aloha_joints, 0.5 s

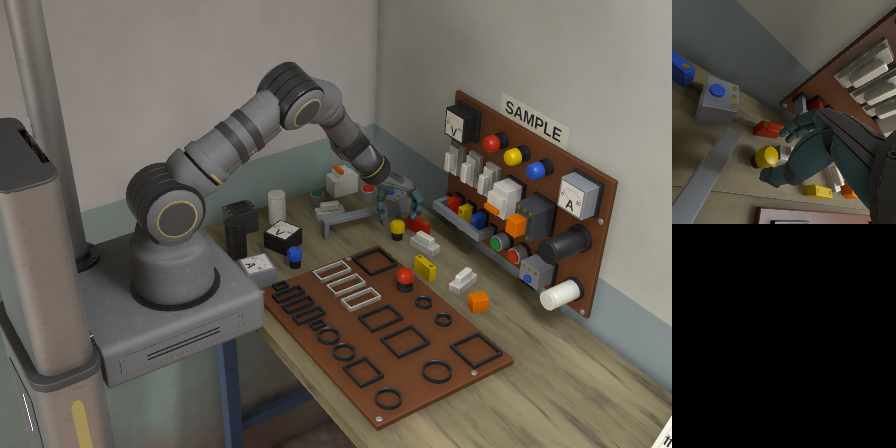R joints 4 55 27 89 -89 38 104, 597 97 62, 0 0 -100, 92 -39 0, 50, tips 13 8 104, 18 70 105, 3 71 106. Torso joints 583. Base. Camera -361 -1138 1081, 45 70 -56, 84 -54 0
[0.074, 0.955, 0.475, 1.548, -1.553, 0.670, 1.810, 0.62, 0.013, 0.008, 0.104, 0.018, 0.070, 0.105, 0.003, 0.071, 0.106, 0.583, 0.000, 0.000, 0.000]

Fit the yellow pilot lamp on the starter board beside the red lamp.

[0.048, 1.012, 0.439, 1.528, -1.612, 0.648, 1.878, 0.43, 0.013, 0.016, 0.104, 0.018, 0.062, 0.105, 0.003, 0.062, 0.106, 0.583, 0.000, 0.000, 0.000]
